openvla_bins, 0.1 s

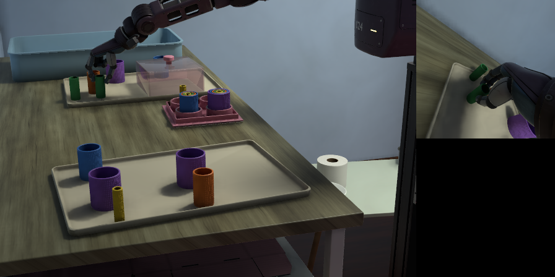R -287 -160 1673, -17 92 36, -98 -21 7, 21, tips 13 21 104, 20 55 105, 5 54 105, -8 34 55, -18 33 50. Base. Camera 475, -2 -94 -34

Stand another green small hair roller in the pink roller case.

129 122 125 128 126 127 16 128 127 129 128 126 128 128 128 128 128 128 128 128 128 128 128 128 128
